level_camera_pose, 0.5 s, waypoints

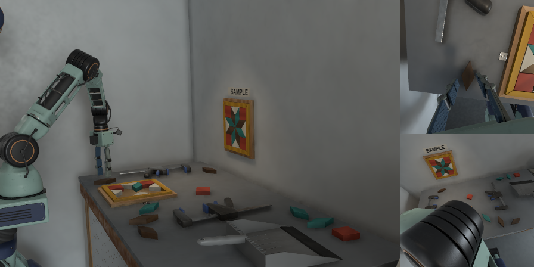R -440 417 1804, -1 100 1, 74 2 -68, 51. Base. Camera 472, 0 14 99, 100 3 0
R390604701499600501574502432051 B500500500

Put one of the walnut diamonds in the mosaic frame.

R391609701499600501574502433051
